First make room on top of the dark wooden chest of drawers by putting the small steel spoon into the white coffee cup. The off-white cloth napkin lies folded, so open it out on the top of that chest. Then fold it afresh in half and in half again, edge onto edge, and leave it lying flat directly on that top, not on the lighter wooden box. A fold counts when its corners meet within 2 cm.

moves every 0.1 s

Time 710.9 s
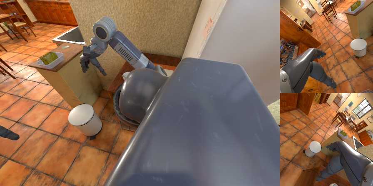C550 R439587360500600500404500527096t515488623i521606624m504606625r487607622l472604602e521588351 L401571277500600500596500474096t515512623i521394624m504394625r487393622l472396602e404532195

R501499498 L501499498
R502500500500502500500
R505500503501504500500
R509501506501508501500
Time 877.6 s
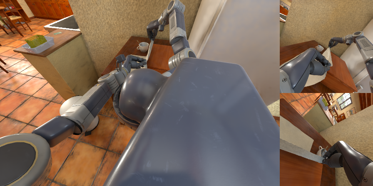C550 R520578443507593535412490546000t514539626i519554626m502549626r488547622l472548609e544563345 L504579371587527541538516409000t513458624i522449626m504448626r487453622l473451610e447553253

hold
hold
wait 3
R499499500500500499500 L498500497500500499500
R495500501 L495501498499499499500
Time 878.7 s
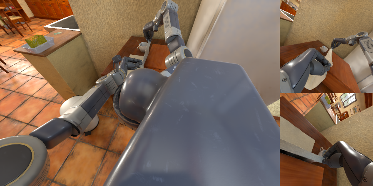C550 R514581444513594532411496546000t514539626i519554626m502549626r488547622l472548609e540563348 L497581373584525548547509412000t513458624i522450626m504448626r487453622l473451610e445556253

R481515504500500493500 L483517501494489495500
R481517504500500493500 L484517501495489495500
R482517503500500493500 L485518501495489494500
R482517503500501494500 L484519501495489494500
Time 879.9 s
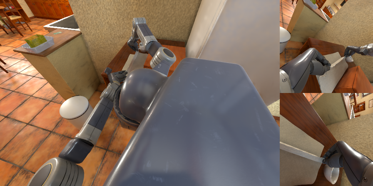C550 R490604451539587531415521548000t514540626i519554626m502549626r488547622l472548609e524567355 L474604379561519577579477443000t514459625i522451625m504448626r487453622l473451610e448586249

R488512502501500497500 L492509500498494496500
R491508501500499497500 L493506499499496497500
R494505500 L496504499500497498500
R496502499 L498501499500498499500
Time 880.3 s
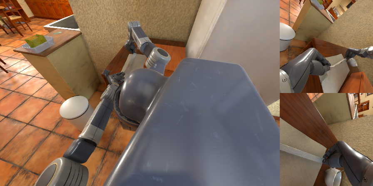C550 R486609452542585532415524547000t514540626i519554626m502549626r488547622l472548609e519568356 L471607380556518581582472449000t514459625i522451625m504448626r487453622l473451610e450587249

R499501499501500500500 L500500498
hold
R501499498
hold
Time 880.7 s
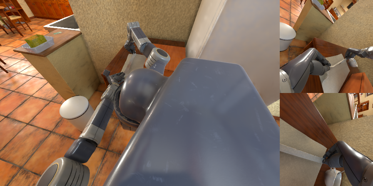C550 R485609452542585532415524548000t514540626i519554626m502549626r488547622l472548609e519568356 L470608380556518581582472450000t514459625i522451625m504448626r487453622l473451610e450587249

hold
R499500499500500499500 L499499498
R497501499 L498500499500499499500
R494501500500500499500 L497501499499498498500
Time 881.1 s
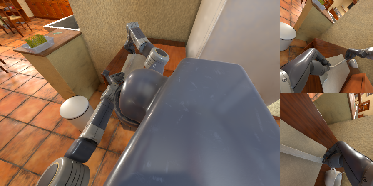C550 R484610453543584532416525548000t514540626i519554626m502549626r488547622l472548609e518568357 L470608381555518582582471451000t514459625i522451625m504448626r487453622l473451610e450587249

R493502500500500498500 L497501499499498498500
R493502500500500498500 L496501499500498499500
R493503500 L496501499500498499500
R495502499500500499500 L498501498500498499500
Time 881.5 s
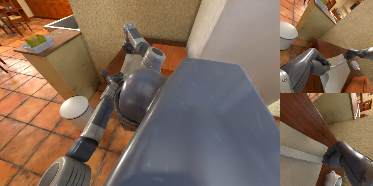C550 R481611453545583532416527548000t514540626i519554626m502549626r488547622l472548609e514568357 L467609381553517583583469454000t514459625i522451625m504448626r487453622l473451610e451587249

R497501499 L499499498
L500499498500499499500
R500498498
L501499498500500500500
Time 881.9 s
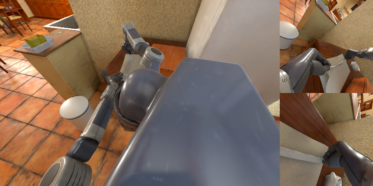C550 R480612453546583532417528548000t514540626i519554626m502549626r488547622l472548609e513568358 L467609381552517584583468455000t514459625i522451625m504448626r487453622l473451610e452587249

hold
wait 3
L501499497
hold
L501500497
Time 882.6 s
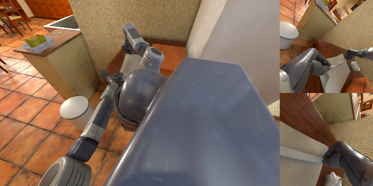C550 R480612453546583532417528548000t514540626i519554626m502549626r488547622l472548609e513568358 L467609381552517584583468455000t514459625i522451625m504448626r487453622l473451610e452587249

hold
hold
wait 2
R501497498500499501500 L502496498
R501494498501499502500 L503494498
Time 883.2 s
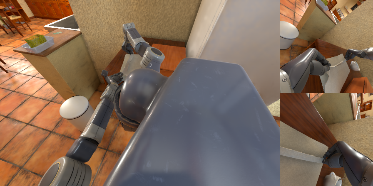C550 R480611453545584532416527547000t514540626i519554626m502549626r488547622l472548609e513568358 L468608381552517584583468454000t514459625i522451625m504448626r487453622l473451610e452587249

R502490498502498503500 L504492497501501501500
R502488498502498504500 L504492497501501502500
R501488498502497504500 L504491497501500502500
R500488498503497504500 L504490498501500501500
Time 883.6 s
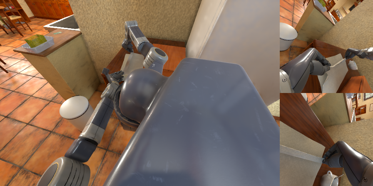C550 R480606454539585536413521545000t514540626i519554626m502549626r488547622l472548609e516568357 L469605381553517583583470453000t514459625i522451625m504448626r487453622l473451610e451587249

R498491499503497505500 L502493499501500501500
R495494500502497504500 L500496500
R492499501500497501500 L499499500501499500500
R492502501499498498500 L498502500
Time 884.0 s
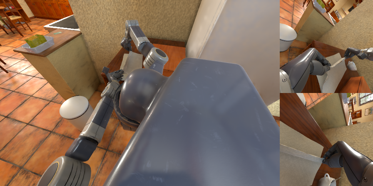C550 R478605454534586539411516542000t514540626i519554626m502549626r488547622l472548609e517568357 L469604382552517584584471454000t514459625i522451625m504448626r487453622l473451610e451586250

R494503500499499497500 L498503499500499499500
R496501499
L501500498
hold
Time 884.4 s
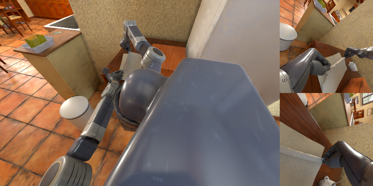C550 R476606455536585538411519541000t514540626i519554626m502549626r488547622l472548609e514568358 L468605382552516584584471454000t514459625i522451625m504448626r487453622l473451610e452586250

hold
hold
hold
R500501499t504533485m503490495l500501500 L499501498
R499503499t503521491i501491496m502497497r499505501l498506501 L499503499t503482492i499506497m500502497r500493501l498494501
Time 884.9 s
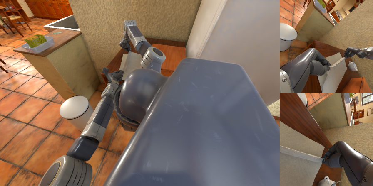C550 R476606455536585538411519541000t514540626i519554626m502549626r488547622l472549609e513568358 L468605382552516584584471454000t514459625i522451625m504448626r487453622l473451610e452586250

R498504499t501497498i502508500m501513500r499520502l498517502 L500504499t502505499i500486502m500488500r499479502l498484501
R498503499t501480499i502519500m501523499r500525501l499524501 L500504499t501522500i500475501m500474501r498471501l499476500
R499502498t500475499i501519499m501526500r500524500l502522499 L499502498t502526500i499476499m500478499r500480500l501478499
R499500498t500480500i500516499m501516499r501512498 L499500498m500487499r502492498
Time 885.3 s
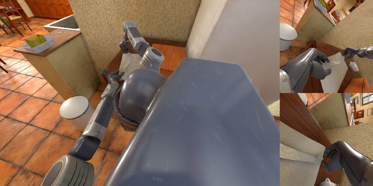C550 R475608455536585539411519541030t515525625i521570626m503570626r487571623l471572611e512568358 L467607383552516584584471454032t515475625i522430626m504427626r486427623l471428610e453587250

R499498498i500507499r500505499l502507498 L498499498t500508500r502496498l502493499
R498497499t500499500 L498499498
R498494499r500501500 L497499496
R497489498 L496498492t500499500
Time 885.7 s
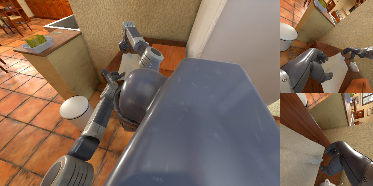C550 R474607455536585538411519541044t515517624i521577625m504577625r487576622l473579609e511568358 L466607382552516584584471454045t515483624i521423625m504424625r488423621l473421609e453587250

R495481496 L493497485
R494474495500500501500e496485502 L491496481500500501500e476509487
R495472491499504505500 L491493481500500505500
R498473488498509508500 L492491483501500509500
